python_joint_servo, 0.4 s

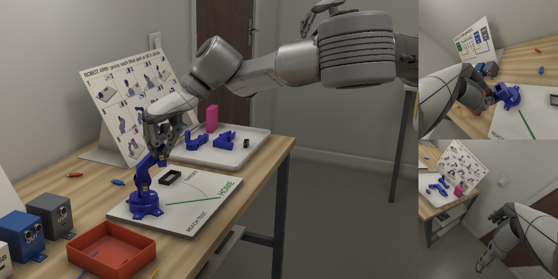R joints 64 106 -49 115 -77 59 -165, 498 -361 302, 0 0 -100, 96 29 0, 104, tips 9 -10 133, 25 112 135, 6 113 135, -11 113 131. L joints 61 97 -74 123 50 -72 101, 583 526 163, 6 2 -100, -69 -73 -6, 0, tips 17 -41 133, 18 -62 136, 7 -49 68, -11 -47 60. Torso joints 706. Camera 52 1268 545, 45 -81 -36, -88 -48 0
right.servo_j([1.116, 1.854, -0.856, 2.012, -1.352, 1.031, -2.887])
right.gripper.move(0.104)
right.move_thumb(0.009, -0.010, 0.133)
right.move_index(0.025, 0.112, 0.135)
right.move_middle(0.006, 0.113, 0.135)
right.move_ring(-0.011, 0.113, 0.131)
left.servo_j([1.071, 1.688, -1.292, 2.138, 0.868, -1.262, 1.763])
left.gripper.move(0.000)
left.move_thumb(0.017, -0.041, 0.133)
left.move_index(0.018, -0.062, 0.136)
left.move_middle(0.007, -0.049, 0.068)
left.move_ring(-0.011, -0.047, 0.060)
torso.move(0.706)

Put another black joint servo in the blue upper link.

right.servo_j([1.115, 1.855, -0.856, 2.012, -1.351, 1.030, -2.888])
right.move_middle(0.007, 0.113, 0.135)
left.servo_j([1.064, 1.670, -1.300, 2.154, 0.813, -1.303, 1.787])
left.move_thumb(0.018, -0.075, 0.116)
left.move_index(0.026, -0.020, 0.110)
left.move_ring(-0.011, -0.046, 0.060)
